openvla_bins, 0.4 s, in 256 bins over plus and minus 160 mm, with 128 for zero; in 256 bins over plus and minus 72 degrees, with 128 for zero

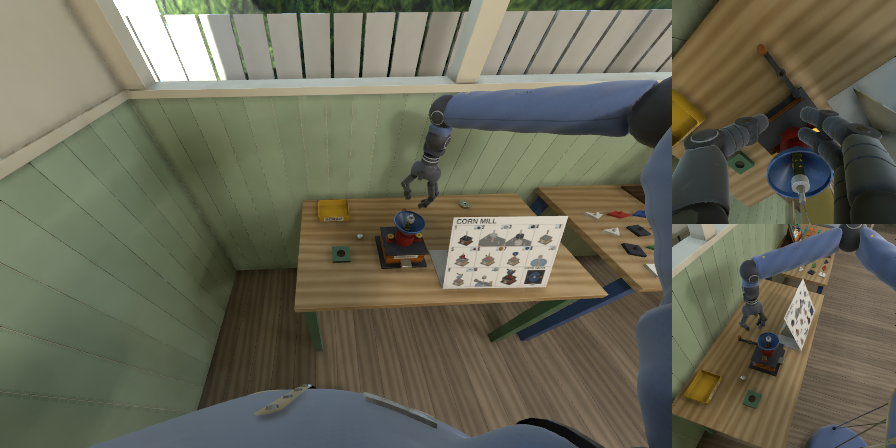R 336 -106 943, -2 69 73, 77 47 -42, 41, tips 0 -32 177, 15 31 178, -15 31 178. Base. Camera 1614, 0 -67 -74

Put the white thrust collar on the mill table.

105 132 51 130 167 167 69 128 128 128 128 128 128 128 128 128 128 128 128
